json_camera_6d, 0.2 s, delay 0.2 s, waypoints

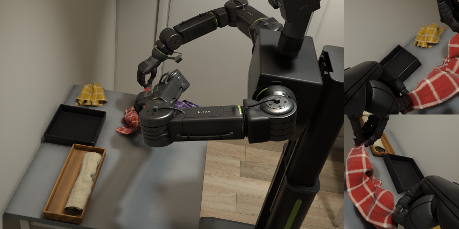R -97 -114 1668, -9 81 58, -85 24 -47, 0, tips 14 38 102, 17 48 105, 3 45 104, -10 42 102, -23 44 92. L -97 -11 1538, -12 72 69, 96 26 -11, 0, tips 13 -39 102, 17 -49 105, 3 -46 104, -11 -43 102, -23 -46 92. Base. Camera 1111, 11 -77 -63
{"right": {"position": [-0.097, -0.114, 1.668], "rotation": [0.520, 0.535, -0.666, -0.849, 0.237, -0.472], "gripper": 0.000, "thumb": [0.014, 0.038, 0.102], "index": [0.017, 0.048, 0.105], "middle": [0.003, 0.045, 0.104], "ring": [-0.010, 0.042, 0.102], "little": [-0.023, 0.044, 0.092]}, "left": {"position": [-0.097, -0.011, 1.538], "rotation": [0.261, -0.646, 0.718, 0.958, 0.264, -0.111], "gripper": 0.000, "thumb": [0.013, -0.039, 0.102], "index": [0.017, -0.049, 0.105], "middle": [0.003, -0.046, 0.104], "ring": [-0.011, -0.043, 0.102], "little": [-0.023, -0.046, 0.092]}, "base": [0.000, 0.000, 0.000]}

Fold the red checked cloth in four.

{"right": {"position": [-0.100, -0.117, 1.614], "rotation": [0.283, 0.573, -0.769, -0.952, 0.067, -0.300], "gripper": 0.000, "thumb": [0.015, 0.052, 0.095], "index": [0.017, 0.036, 0.100], "middle": [0.004, 0.043, 0.103], "ring": [-0.010, 0.043, 0.102], "little": [-0.023, 0.044, 0.092]}, "left": {"position": [-0.108, -0.013, 1.483], "rotation": [0.269, -0.642, 0.718, 0.957, 0.262, -0.124], "gripper": 0.000, "thumb": [0.014, -0.050, 0.096], "index": [0.017, -0.039, 0.101], "middle": [0.003, -0.043, 0.103], "ring": [-0.011, -0.044, 0.102], "little": [-0.023, -0.046, 0.092]}, "base": [-0.001, 0.000, 0.000]}
